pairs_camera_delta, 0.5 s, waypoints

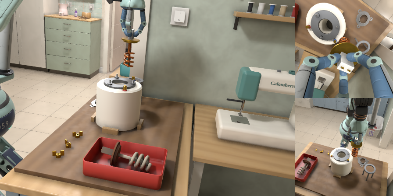R -64 -248 1021, -10 93 35, 19 -33 93, 15, tips 0 -15 145, 13 7 145, -14 7 145. Base. Camera 494, 10 -93 -36

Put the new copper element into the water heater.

position x=-22 y=+35 z=-88 rotation rx=-0.3 ry=+0.0 rz=+0.1 grip=-15 thumb thumb_x=+0 thumb_y=+16 thumb_z=-8 index index_x=-24 index_y=-11 index_z=-16 middle middle_x=+25 middle_y=-11 middle_z=-16 | base forward=+0 left=+0 turn_left=+0.0
